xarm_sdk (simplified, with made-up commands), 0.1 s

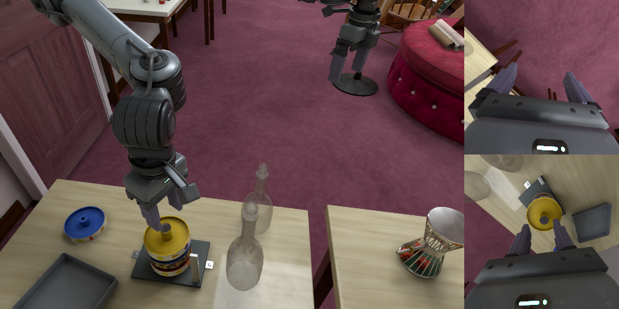R 489 -206 174, 0 0 -100, 27 -96 0, 46. L 461 362 274, 0 0 -100, 0 100 0, 94. Base. Camera 811 -326 627, -55 48 -68, 63 77 3
right.set_servo_cartesian([488.8, -205.8, 173.7, 180.0, -0.1, 15.5])
right.set_gripper_position(413)
left.set_servo_cartesian([460.6, 361.9, 273.7, -180.0, 0.0, 180.0])
left.set_gripper_position(850)
base.move(0.0, 0.0, 0.0)

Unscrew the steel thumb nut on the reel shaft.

right.set_servo_cartesian([490.3, -211.9, 166.2, 180.1, -0.1, 7.8])
left.set_servo_cartesian([460.8, 362.1, 273.6, -180.0, 0.0, 180.0])
base.move(0.0, 0.1, 0.0)
